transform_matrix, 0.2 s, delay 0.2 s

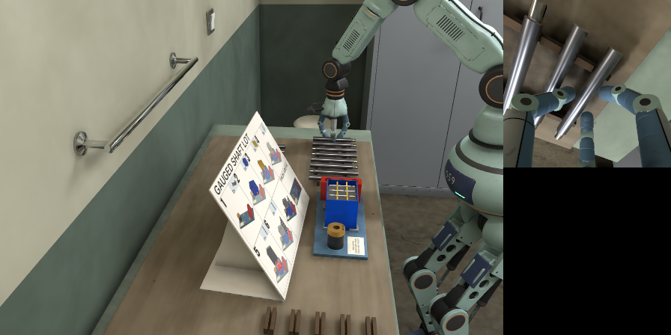R 333 -351 42, -1 0 -100, -33 -94 0, 34, tips 0 -25 146, 22 13 147, -22 12 147. Base. Camera 873 1107 750, -15 -87 -47, -98 18 -3
matrix: 0.943 -0.333 -0.007 0.333 -0.333 -0.943 0.001 -0.351 -0.007 0.002 -1.000 0.042; gripper: 0.034; thumb: 0.000 -0.025 0.146; index: 0.022 0.013 0.147; middle: -0.022 0.012 0.147
base: 0.000 0.000 0.000

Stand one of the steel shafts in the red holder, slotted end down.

matrix: 0.943 -0.333 -0.005 0.334 -0.333 -0.943 -0.001 -0.352 -0.004 0.003 -1.000 0.041; gripper: 0.026; thumb: 0.000 -0.021 0.146; index: 0.018 0.010 0.147; middle: -0.018 0.010 0.147
